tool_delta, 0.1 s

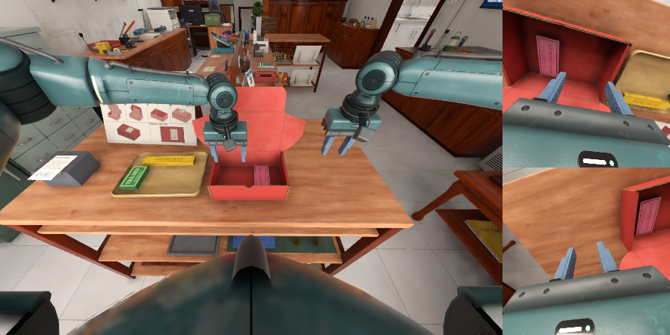R 234 306 370, -1 99 14, -100 -1 1, 40. L -66 350 386, 0 99 11, -100 0 0, 73. Base. Head 0 46. Camera 479, 0 71 70, 100 0 0

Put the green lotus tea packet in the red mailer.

R500500500 L507557500500501500500 B500500500 E500500
